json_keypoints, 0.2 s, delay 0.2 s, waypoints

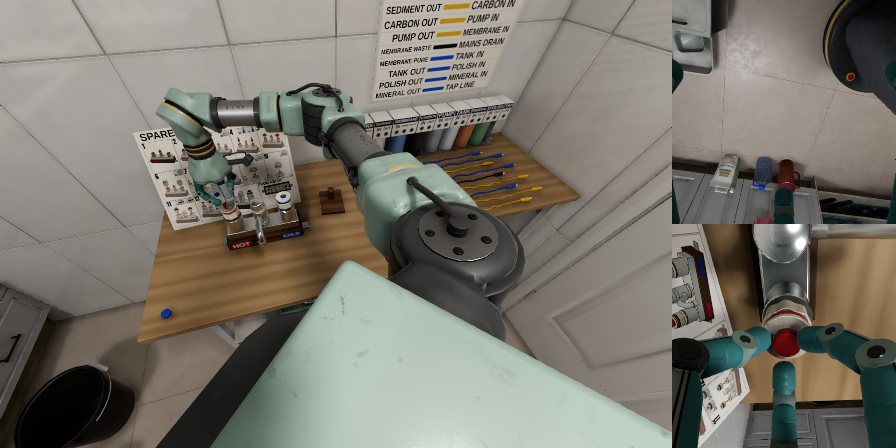R 573 -309 169, 0 0 -100, -26 97 0, 23, tips 0 -19 146, 17 10 146, -16 9 146. L 344 385 337, 0 0 -100, 0 -100 0, 142, tips 0 82 147, 71 -41 147, -71 -41 147. Base. Head -57 50. Camera 67 -64 651, 34 -54 -77, -84 -54 0
{"right": {"points": [573.0, -308.6, 289.0, 578.4, -329.3, 169.0, 567.4, -288.2, 168.9], "thumb": [0.0, -19.4, 146.1], "index": [17.1, 9.7, 145.8], "middle": [-16.2, 9.4, 146.0]}, "left": {"points": [344.4, 385.2, 457.3, 344.2, 304.1, 337.4, 344.2, 466.2, 337.3], "thumb": [0.0, 82.0, 146.6], "index": [71.1, -41.1, 146.5], "middle": [-71.1, -41.0, 146.5]}, "base": [0.0, 0.0, 0.000], "head": [-1.002, 0.881]}

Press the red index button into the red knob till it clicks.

{"right": {"points": [572.6, -306.9, 295.2, 576.1, -322.5, 175.2, 567.8, -291.0, 175.3], "thumb": [0.0, -14.0, 144.4], "index": [10.8, 6.3, 143.1], "middle": [-9.5, 5.0, 142.9]}, "left": {"points": [345.0, 385.6, 457.0, 344.9, 304.5, 337.0, 344.9, 466.6, 336.9]}, "base": [0.1, 0.0, -0.001], "head": [-0.999, 0.881]}
